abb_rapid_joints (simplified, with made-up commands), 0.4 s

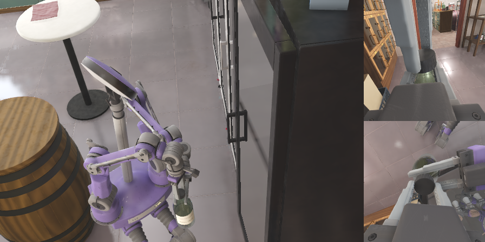R joints -36 3 46 -7 80 -169, 327 31 1061, 0 0 -100, -44 90 0, 39. L joints -2 -44 81 89 39 -97, 338 18 1022, 74 -65 -18, -66 -75 0, 32. Torso joints 103. Camera 1251 -474 2464, -62 38 -69, 60 79 -11
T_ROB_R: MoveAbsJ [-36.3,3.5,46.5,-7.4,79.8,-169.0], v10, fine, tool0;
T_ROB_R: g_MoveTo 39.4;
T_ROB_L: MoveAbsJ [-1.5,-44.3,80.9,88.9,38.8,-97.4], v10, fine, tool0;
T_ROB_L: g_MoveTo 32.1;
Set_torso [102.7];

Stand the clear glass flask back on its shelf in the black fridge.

T_ROB_R: MoveAbsJ [-36.3,3.0,47.0,-7.5,79.9,-168.9], v10, fine, tool0;
T_ROB_R: g_MoveTo 54.0;
T_ROB_L: MoveAbsJ [-1.6,-44.3,80.5,88.7,38.7,-97.2], v10, fine, tool0;
T_ROB_L: g_MoveTo 0.0;
